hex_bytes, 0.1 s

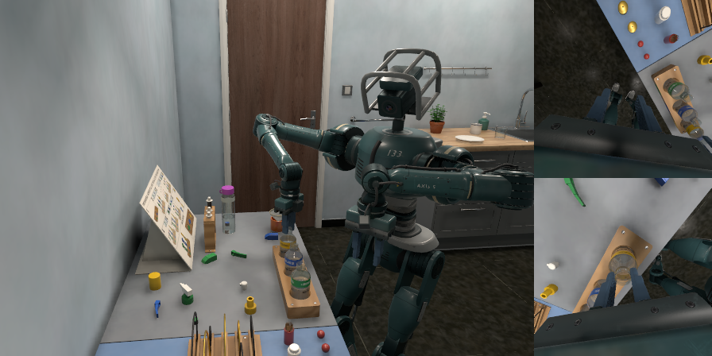R 78 611 1214, -1 100 -1, 63 2 78, 26. L 253 506 851, 0 100 0, -78 -1 62, 44. Base. Camera 753, 0 33 94, 100 -1 0

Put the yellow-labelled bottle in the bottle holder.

80080080080080080099B80080080080080080098C800800800
